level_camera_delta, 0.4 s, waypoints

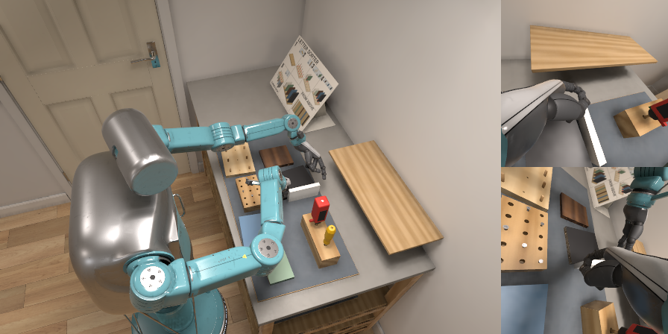R 119 1116 745, 6 97 -23, 50 17 85, 0, tips 33 79 94, 29 110 121, 5 40 64. L 233 1093 846, -11 61 -78, -90 -40 -18, 0, tips 33 -77 96, 29 -110 121, 5 -40 65. Base. Camera 1219, 0 78 63, 100 0 0

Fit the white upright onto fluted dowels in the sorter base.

Rt499500501i500501500m500500500 L500500500500500500595t483588528i493503503m498442561
